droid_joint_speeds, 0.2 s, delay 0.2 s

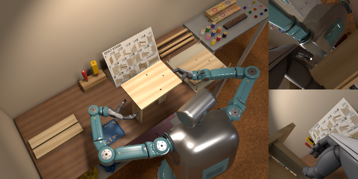R joints 125 62 -111 129 -87 -9 -89, 488 -46 1052, -21 98 -1, 98 21 0, 38, tips 15 20 124, 21 73 126, 4 73 126. L joints 118 81 -98 92 2 103 3, 417 293 1049, 21 -98 -1, 98 21 0, 96, tips 15 12 123, 21 -106 124, 4 -106 125. Torso joints 145. Base. Camera -209 527 2397, 47 -20 -86, -42 -91 -2

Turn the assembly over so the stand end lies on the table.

[0.20, -0.21, -0.25, 0.07, 1.15, -0.24, -1.08, 0.61, 0.000, 0.000, 0.000, 0.000, 0.000, 0.000, 0.000, 0.000, 0.000, -0.01, -0.05, 0.01, 0.06, 0.01, -0.11, 0.00, 0.00, 0.000, 0.000, 0.000, 0.000, 0.000, 0.000, 0.000, 0.000, 0.000, 0.000, 0.000, 0.000, 0.00]
